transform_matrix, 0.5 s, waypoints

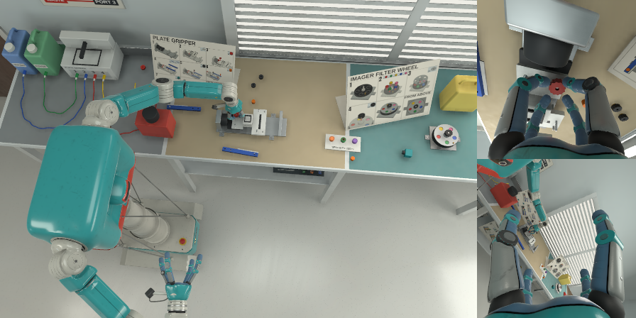R 420 -233 532, -10 99 -7, 92 12 36, 126, tips 0 -73 123, 72 0 123, 0 72 123, -72 0 123. L 496 513 73, 8 0 -100, -86 50 -7, 30, tips 0 22 123, 22 0 123, 0 -22 123, -22 0 123. Base. Camera 694 -318 1814, -9 32 -94, 99 10 -6
right matrix: -0.371 0.923 -0.100 0.420 0.032 0.121 0.992 -0.233 0.928 0.365 -0.075 0.532; gripper: 0.126; thumb: 0.000 -0.073 0.123; index: 0.072 0.000 0.123; middle: 0.000 0.072 0.123; ring: -0.072 0.000 0.123
left matrix: -0.502 -0.861 0.080 0.496 -0.864 0.504 0.004 0.513 -0.044 -0.067 -0.997 0.073; gripper: 0.030; thumb: 0.000 0.022 0.123; index: 0.022 0.000 0.123; middle: 0.000 -0.022 0.123; ring: -0.022 0.000 0.123
base: 0.000 0.000 0.000

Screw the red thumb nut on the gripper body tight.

right matrix: -0.371 0.923 -0.100 0.420 0.033 0.121 0.992 -0.233 0.928 0.365 -0.075 0.531
left matrix: -0.307 -0.949 0.072 0.496 -0.951 0.308 0.007 0.513 -0.029 -0.067 -0.997 0.067; thumb: 0.000 0.020 0.123; index: 0.021 0.000 0.123; middle: 0.000 -0.021 0.123; ring: -0.020 0.000 0.123
base: 0.000 0.000 -0.001
